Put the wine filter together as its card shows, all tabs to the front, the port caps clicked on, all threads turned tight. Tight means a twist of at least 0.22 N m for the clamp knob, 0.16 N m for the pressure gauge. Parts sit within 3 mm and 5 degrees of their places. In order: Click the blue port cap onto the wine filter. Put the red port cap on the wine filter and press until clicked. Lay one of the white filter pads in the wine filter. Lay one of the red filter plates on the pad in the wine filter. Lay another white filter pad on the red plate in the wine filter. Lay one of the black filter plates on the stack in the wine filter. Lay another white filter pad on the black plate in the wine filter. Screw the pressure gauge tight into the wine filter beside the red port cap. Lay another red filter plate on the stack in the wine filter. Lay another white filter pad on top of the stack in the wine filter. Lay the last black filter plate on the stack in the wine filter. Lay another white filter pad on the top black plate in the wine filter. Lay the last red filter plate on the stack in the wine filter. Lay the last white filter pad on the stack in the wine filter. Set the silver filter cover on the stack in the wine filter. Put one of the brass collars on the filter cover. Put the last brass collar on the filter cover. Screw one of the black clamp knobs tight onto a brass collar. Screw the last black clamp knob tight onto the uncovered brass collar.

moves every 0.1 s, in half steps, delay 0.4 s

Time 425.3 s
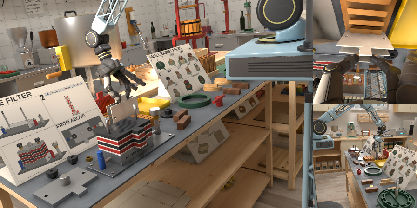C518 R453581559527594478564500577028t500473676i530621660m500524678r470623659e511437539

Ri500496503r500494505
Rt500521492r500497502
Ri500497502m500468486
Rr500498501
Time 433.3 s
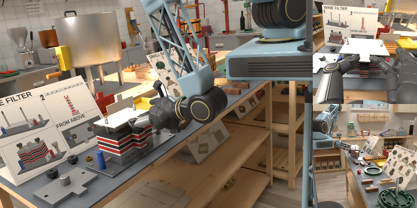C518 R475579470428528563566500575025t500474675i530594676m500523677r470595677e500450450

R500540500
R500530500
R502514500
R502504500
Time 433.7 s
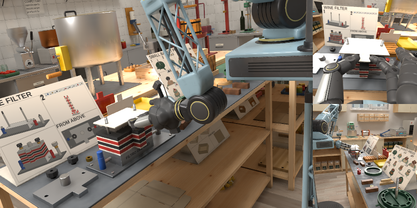C518 R475580471428528563566500575025t500474675i530594676m500523677r470595677e499451450

hold
hold
Rt500511496m500483494
Rt500499500m500499500
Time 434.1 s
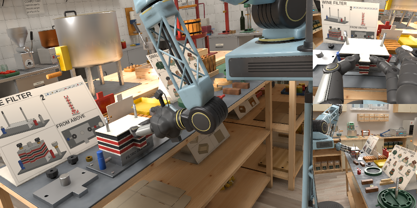C518 R475587470428528563566500575025t500474675i530594676m500523677r470595677e497457448

R502500498m500501500
hold
R503500496t500499500
R505496497m500500499
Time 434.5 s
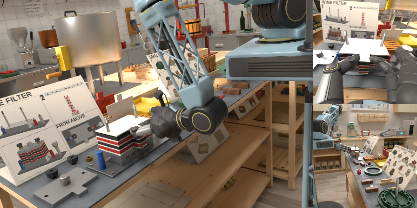C518 R475587470428528563566500575026t500474675i530594676m500523678r470595677e497457448

R507480495t500495500i500502499m500504500r500502499
R509458498t500490500i500515492m500510500r500516491
R500436512496502501500t500487500i500520489m500513500r500519489
R489424535493506505500i500517490m500511500r500519488
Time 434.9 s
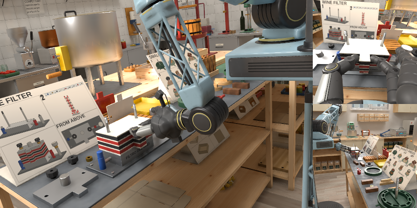C518 R476587470428528563566500575030t500472675i530594676m500525678r470595677e497457447

R472418564488512508500t500494500i500514490r500515489
R460420584484514509500t500498500i500512491r500512491
R450436602477516506500
R446454612471516503500i500506495r500504496e547408615
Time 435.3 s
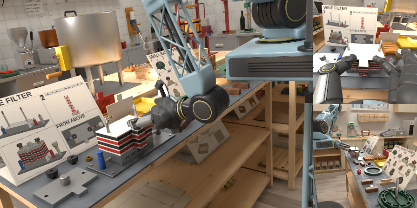C518 R476577471428529563566502575050t500462676i530609668m500535678r470609668e500450450

R446472614465516500500r500501499e564412583
R447482610464512497500r500501499e577416547
R452486603462508497500e573426553
R455488597460506495500e564438579
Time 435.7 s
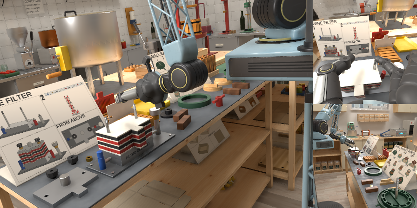C518 R469564486432532566572513568057t500459676i530622659m500539678r470623658e507430468

R455492595459504492500
R457496589461498493500
R462496582463496491500
R464498581465494489500
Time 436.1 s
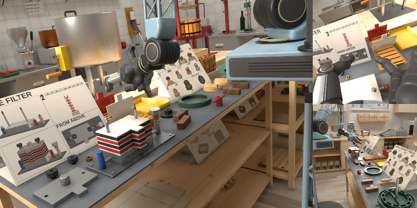C518 R458560511439551561578529555057t500459676i530624657m500539678r470625657e521414482

R463498576466490487500e537484572
R466500573466488487500e527492560
R466500571468486486500e519500561
R466502573469484482500e512510576
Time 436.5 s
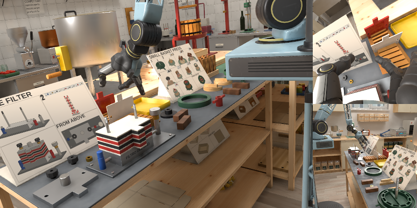C518 R450560527442566547580538546057t500459676i530624657m500539678r470625657e531406501

R463504576470482478500
R463504576470478476500
R462506572472476474500e486544595
R462508570475474471500e473554589
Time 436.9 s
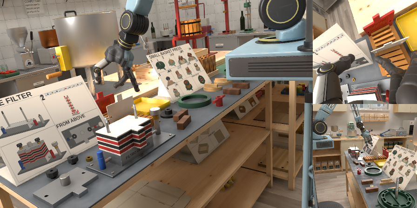C518 R443560541446580527581541543057t500459676i530624657m500539678r470625657e537404514

R463510568477472469500
R463510566480472468500e449578574
R466512561482472468500e441586562
R472514554488474467500e433588542
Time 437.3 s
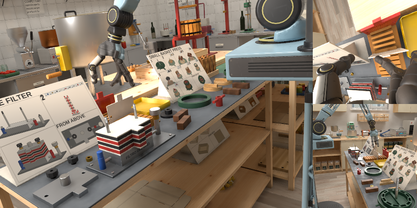C518 R436561558460592500581535547057t500459676i530625657m500539678r470625657e536409530

R473516546492476468500
R472516540494476466500
R474518540494478466500
R476522538498480469500e426610504
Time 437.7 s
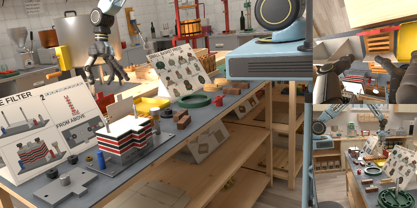C518 R430563570481597483578525557057t500459676i530625657m500539678r470625657e526424545

R478524532499480473500e433612499
R479526526498482477500e441614499
R482528521499488484500e459594502
R488528512
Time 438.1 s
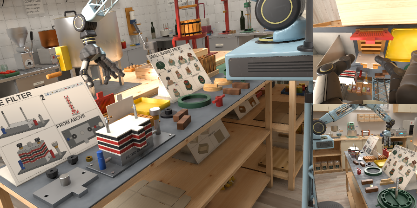C518 R425566580510597476571509569057t500459676i530625657m500539678r470625657e512444550

R495516503
hold
R498500500
hold
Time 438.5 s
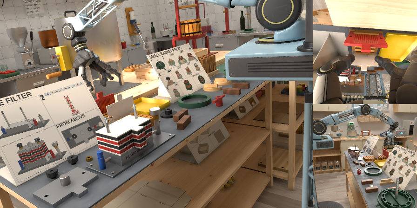C518 R422571586526594477565501576057t500459676i530625657m500539678r470625657e500466550

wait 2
R504520503t500503500m500497500
R506538503t500507500m500494500
R506544503t500510500m500490500
R502534502t500511500m500489500
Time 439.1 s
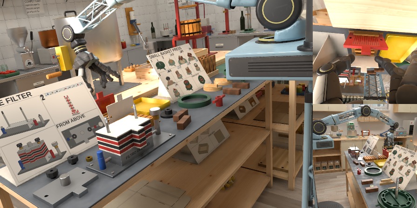C518 R421573586526594478564500577057t500459676i530625657m500539678r470625657e499469550

R500518500t500512500m500489500
R500506500t500511500m500489500
Rt500502500m500497500
Rt500507497i500495504m500487495r500495504
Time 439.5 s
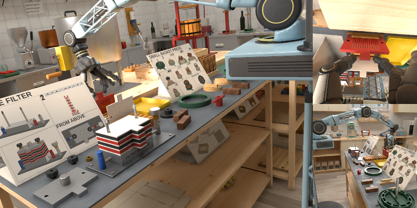C518 R422579587527594478564500577047t500464676i530625657m500534678r470625657e498471551

Rt500515494i500493506m500475489r500493506
Rt500520492i500492506m500469486r500493506
Ri500492506r500492506
Rt500521492i500492506m500469487r500492506
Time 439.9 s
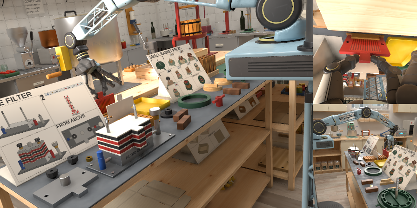C518 R422581587526594478564500577029t500473676i530624657m500525678r470624657e498473551

Ri500492505r500492506
Ri500492505r500492505
Ri500492505r500492505
Ri500492504r500492505
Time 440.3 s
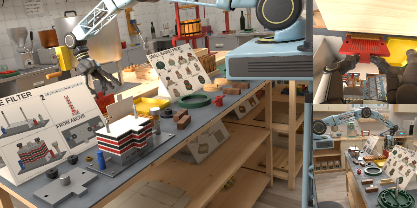C518 R422581587526594478564500577026t500474675i530616663m500523677r470617663e498473551

Ri500492504r500492504
Ri500493504r500494503
hold
Ri500496503r500496502
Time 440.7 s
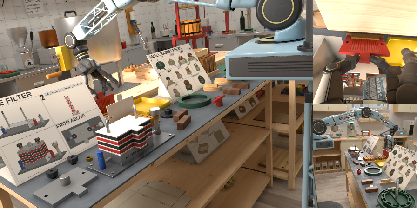C518 R422581587526594478564500577025t500474675i530606670m500523677r470606671e498473551

R500496500i500496502r500496502
R500478500
R500452500
R502422500
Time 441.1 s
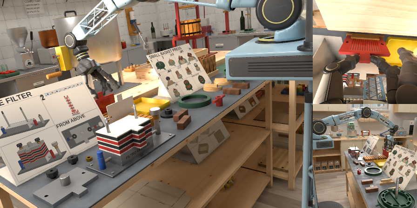C518 R422581587526594478564500577025t500474675i530598674m500523677r470599674e498473551

R502400500
R500380500
R500372498500500502500
R502384490500504508500
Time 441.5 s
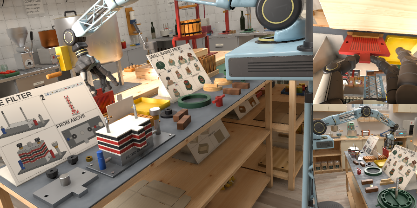C518 R422575587526594478564500577025t500474675i530595676m500523677r470596676e499470551

R507402483501506516500e555404500
R508414479500508522500e575398514
R510428478501510529500e585394512
R510444471500514533500
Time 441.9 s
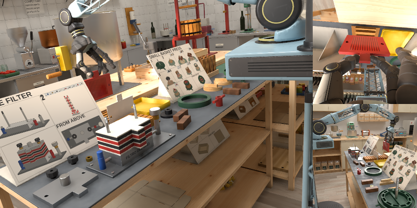C518 R422555587525594478564500576025t500474675i530595676m500523677r470596676e502459549

R511454465499514536500
R511456465501514537500
R515458462503516539500
R518460450505518540500
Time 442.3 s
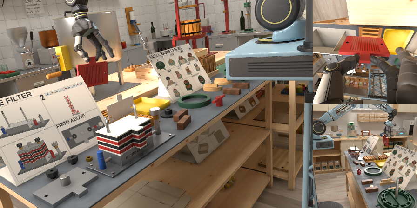C518 R423536582507597478568511572025t500474675i530595676m500523677r470596676e516438549

R518462438504520542500
R519466432506520542500
R524474419509522540500
R528482404511524539500
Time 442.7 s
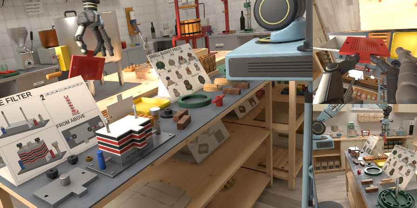C518 R424528574479596480570529565025t500474675i530595676m500523677r470596676e533418545

R533488388514524535500e566440409
R538490383516524532500e555450403
R542492378521522528500
R550496375524520525500e545470423
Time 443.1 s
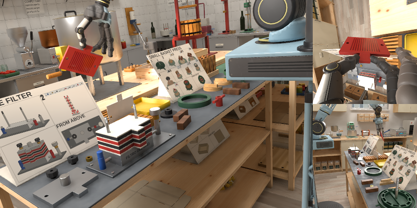C518 R428521559451586491569545557025t500474675i530595676m500523677r470596676e552402535

R554498376523516519500e535478433
R557502385524514513500e523484441
R555504392523510508500e512490445
R561506392525506507500e508494449
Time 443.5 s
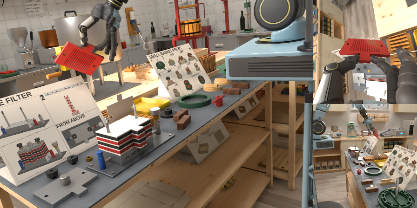C518 R435519535433573510566553552025t500474675i530595676m500523677r470596676e564391517

R568508387528504503500
R575514384532502502500
R576520388533500500500
R570542401534496494500
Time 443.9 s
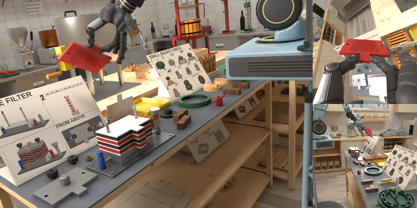C518 R446520512429564528567550555025t500474675i530595676m500523677r470596676e570387504

R559562415534494490500
R545578433533494488500
R534584447529494487500
R528584459527494487500
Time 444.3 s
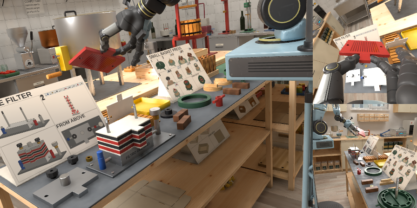C518 R462523490429556542567537564025t500474675i530595676m500523677r470596676e568387495

R525582464525496486500
R522576468523496488500
R515560474516498493500
R505540485507498497500
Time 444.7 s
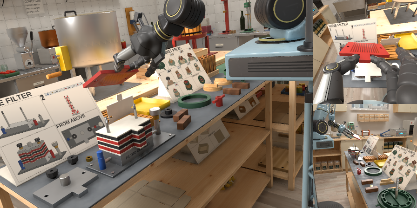C518 R471536478431553550566518573025t500474675i530595676m500523677r470596676e546396488

R499520494
R500506500500500500500
hold
hold
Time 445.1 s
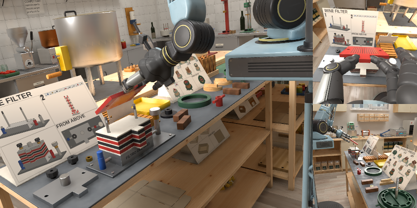C518 R475552471434550556565500576025t500474675i530595676m500523677r470596676e525410479

hold
R500500500
hold
R500506500
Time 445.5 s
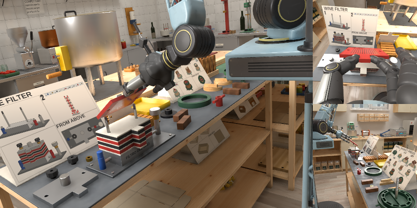C518 R475554471434550556565500576025t500474675i530595676m500523677r470596676e522413477

R498518500502502500500
R496530499502504500500
R496538499
R500540500
R502540500
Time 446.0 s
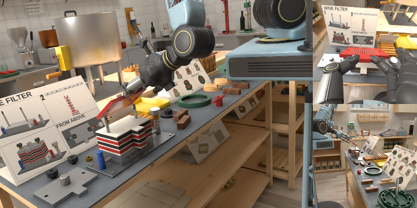C518 R475555471434550556565500576025t500474675i530595676m500523677r470596676e522413477

R502538500
R500534500
R500528500
R500526500
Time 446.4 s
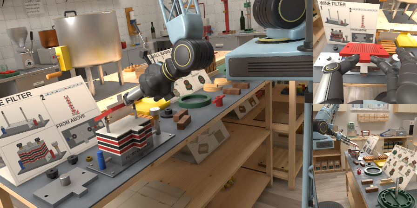C518 R475563471435550558566500575025t500474675i530595676m500523677r470596676e515420475

R502526498
R502528500
R500530502
R500530500
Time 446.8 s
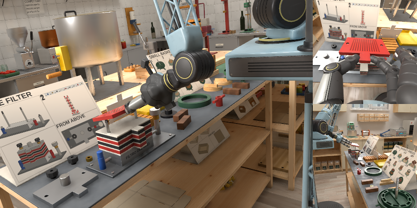C518 R474569471435549558566500575025t500474675i530595676m500523677r470596676e509427472

R500524500
hold
hold
hold
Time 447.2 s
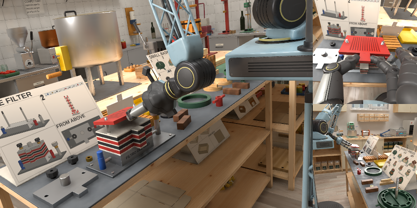C518 R475575471435549558566500575025t500474675i530595676m500523677r470596676e505432470

R502518502
R502534500
R502538500
R500528500
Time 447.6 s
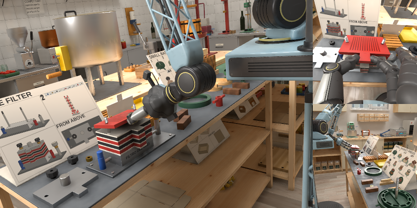C518 R475577471435549558566500575025t500474675i530595676m500523677r470596676e503436469

R500516500
R500506500498500500500
hold
hold
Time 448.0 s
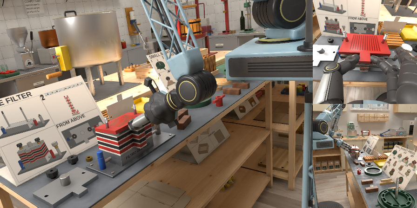C518 R475583471435549558566499575025t500474675i530595676m500523677r470596676e500441467

Rt500510497m500484495
R502500500t500501500m500499500
R502500498t500499500m500501500
R502500498
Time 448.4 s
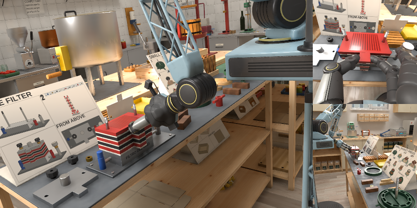C518 R475585471435549558566500575025t500474675i530595676m500523677r470596676e498443467

R502500498t500499499m500500499
R504496499
R507480495t500495500i500502499m500504500r500502499
R509460496t500490500i500515492m500510500r500515492
R501436504497500504500t500487501i500517491m500513501r500522487
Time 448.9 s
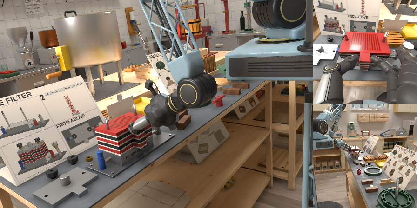C518 R475585470435550558566500575030t500472675i530595676m500526678r470596676e498443467

R490420520496504509500i500517490r500521486
R474408542493506515500i500515489
R461408558491508517500i500513490r500509493
R448424580483508515500i500510492r500506495
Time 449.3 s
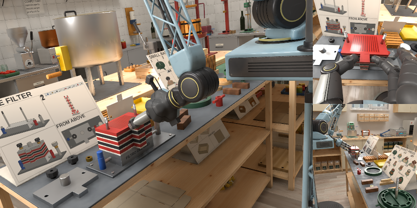C518 R477580469435550557566500575041t500467675i530602673m500531678r470604672e501439467

R441444597477510512500
R442466603472508507500r500502498e567436574
R446480600469504504500e568442558
R456488591467500500500i500501499r500501499e565452563
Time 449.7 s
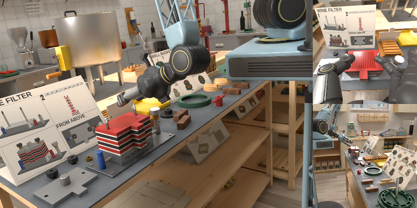C518 R470561479433547557569511572057t500459676i530621660m500539678r470621660e512423477

R465494587470498496500
R472496584471494494500
R477496577471492492500
R482498574469490490500
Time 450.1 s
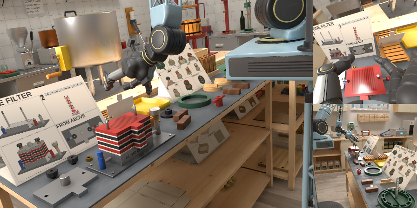C518 R459555499433554551571528564057t500459676i530624657m500539678r470624657e525409492

R482500572470490486500e553480555
R484502572470488484500e545484543
R487502571474486479500e540490548
R492504574473484472500e533498563
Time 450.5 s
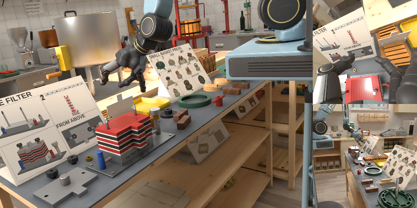C518 R453555515434566536570538560057t500459676i530625657m500539678r470624657e537402507

R492504576473482468500
R492506574474480467500
R492508566476480465500
R494514562479480461500
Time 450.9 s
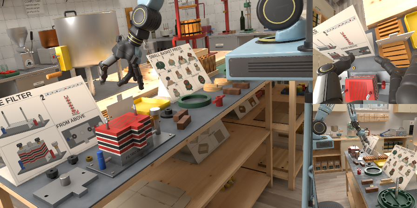C518 R451555529441579517571541558057t500459676i530625657m500539678r470624657e546399518

R493516558481480460500
R493518556484480458500
R493526556486478455500
R494534552489478449500
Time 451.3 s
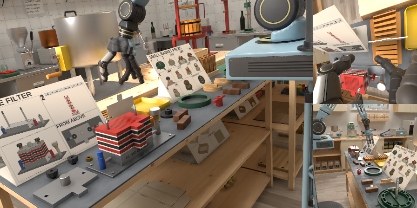C518 R450557544460592495572534560057t500459676i530625657m500539678r470624657e548402531

R493542548492478448500
R492548543493480452500
R491550537495482460500
R492542523497490475500
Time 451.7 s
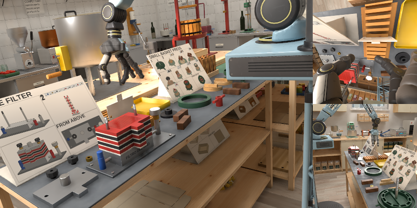C518 R450562555491598481571520568057t500459676i530625657m500539678r470624657e536412537

R490530508
R496514501
hold
hold
